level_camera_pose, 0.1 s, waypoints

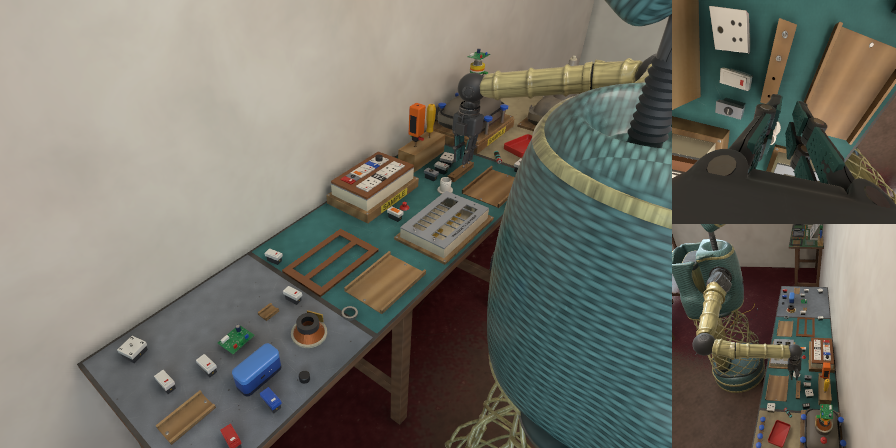R 371 833 1424, -2 100 -3, 73 0 -68, 18. Camera 933, -3 61 79, 100 6 0
R593708606498600497573500432018

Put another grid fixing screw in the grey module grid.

R595718619500600500573500432017
